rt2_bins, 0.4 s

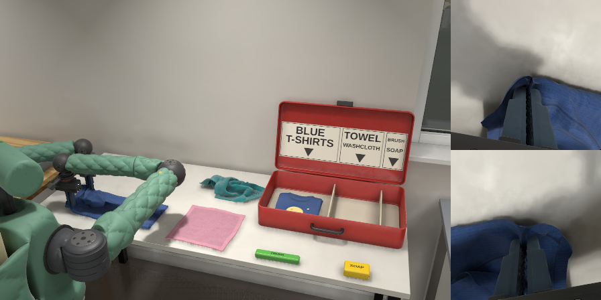R 579 220 42, 0 0 -100, 0 100 0, 5. L 729 221 42, 0 -2 -100, 1 -100 2, 3. Base. Camera -817 -1023 1146, 84 30 -44, 32 -95 -3

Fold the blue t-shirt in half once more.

0 128 123 146 129 129 128 245 128 124 145 132 127 128 244 128 128 128
